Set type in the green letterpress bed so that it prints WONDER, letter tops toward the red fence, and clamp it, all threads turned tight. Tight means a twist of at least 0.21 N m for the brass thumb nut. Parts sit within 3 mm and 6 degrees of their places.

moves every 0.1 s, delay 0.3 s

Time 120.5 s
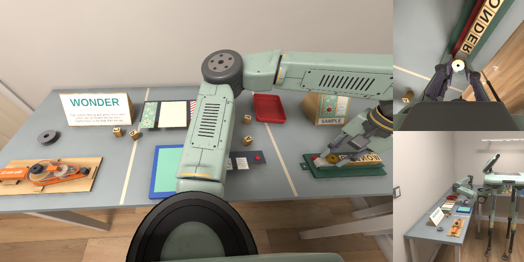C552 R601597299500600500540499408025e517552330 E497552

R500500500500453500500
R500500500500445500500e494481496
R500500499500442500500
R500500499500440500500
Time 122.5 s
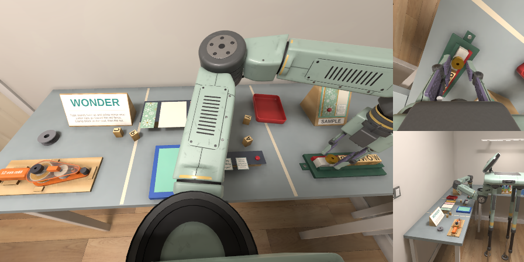C552 R601597300500600500439500579033e515543328 E497552

R498500500500442500500e498501501
R498500500500442500500e498499500
R498500500500448500500
R498499499500459500488
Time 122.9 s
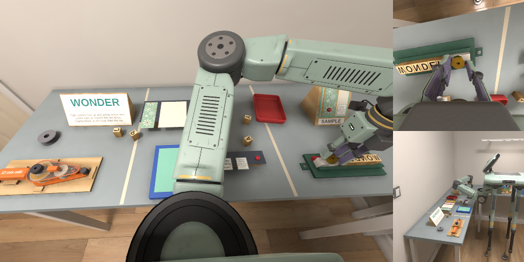C552 R600598300500600500400500503033e514542327 E497552

R500499499500495500500
R501500501500529500500
R502501501499549501500e505520507
R502501501500557501500
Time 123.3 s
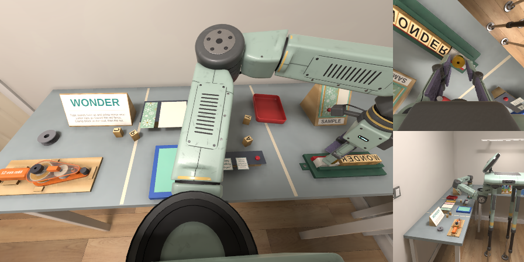C552 R600597300500600500426500433032e513539326 E497552

R502501500500559500500
R502501499500560500490
R502501499500559500500e507518504
R501501498500560500500
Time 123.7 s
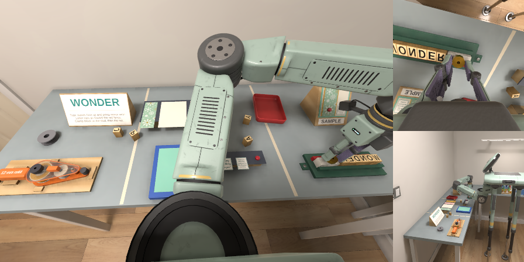C552 R600597300500600500401500488027e515545328 E497552

R501501498500558500500e503506501
R500501498500559500500e501501500
R500501498500560501500
R499501498500559501500e500497499
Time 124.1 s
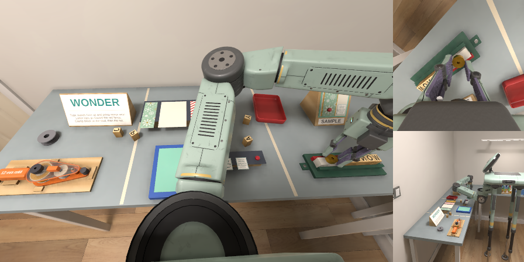C552 R602597300500600501428500569026e518552330 E497552

R498501498500560501500
R498501498500558500500e499503501
R497501499500560500500e498498500
R497501499500559500500
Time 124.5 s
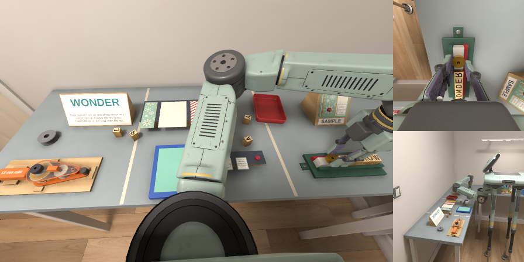C552 R602597299500600500509500600026e518552330 E497552

R497501500501560501500e500500500
R497501500501559500500e499496499
R497501501501558500500
R497501502500559500500e497498500
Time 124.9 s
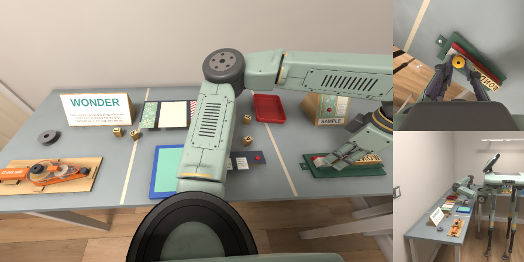C552 R601597298501600499583500556026e518553330 E497552

R497501502500560500500e496497500
R497501500500559501494e498502501
R497501501500560501500e498499500
R501500500500479500500e499498500
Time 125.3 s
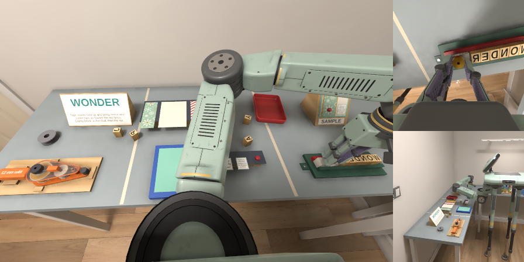C552 R600597298501600500596499471025e517552330 E497552

R502500500500454500490
R501500500500469500490
R500500500500493500493
hold
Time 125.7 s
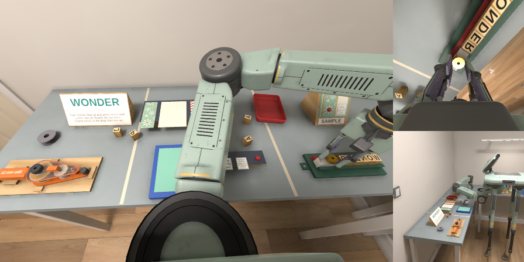C552 R600598298500600500568499426027e516552330 E497552

R500500500500500500519
hold
hold
hold
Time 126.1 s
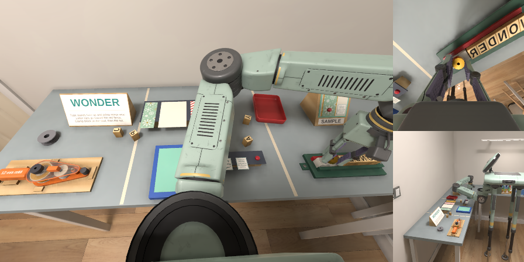C552 R600598298501600500585499447025e517552330 E497552

hold
hold
R500494500
R500481500
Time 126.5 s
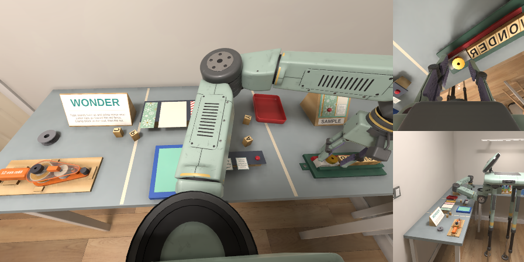C552 R600598298501600500585499447044e517552330 E497552

R500468500
R500459500
R500459500
R500466499500500501500
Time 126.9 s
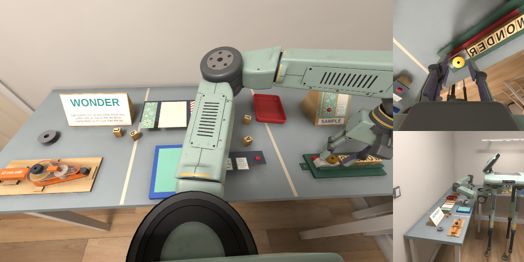C552 R600594298501600500585499447044e517551330 E497552

R500479499
R500491500
hold
hold
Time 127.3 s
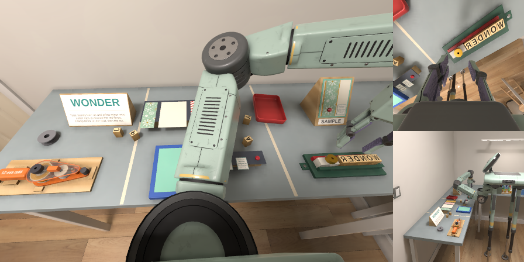C552 R600577298500600500585500447044e518543327 E497552

hold
hold
hold
hold
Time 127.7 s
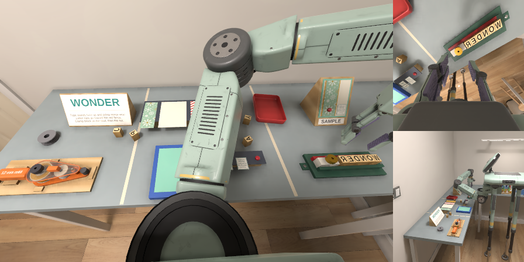C552 R600575298500600500585500447044e519541326 E497552

hold
hold
hold
hold
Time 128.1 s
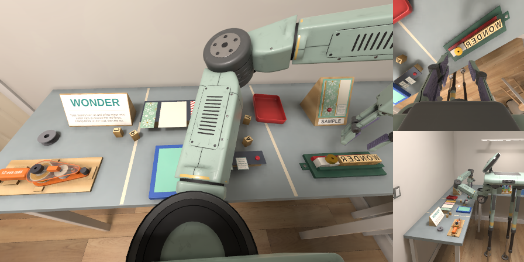C552 R600575298500600500585500447044e519541326 E497552

hold
hold
hold
hold
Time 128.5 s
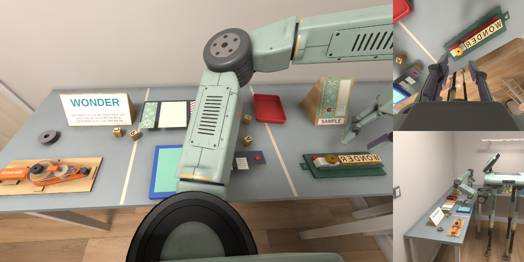C552 R600575298500600500585500447044e519541326 E497552

done
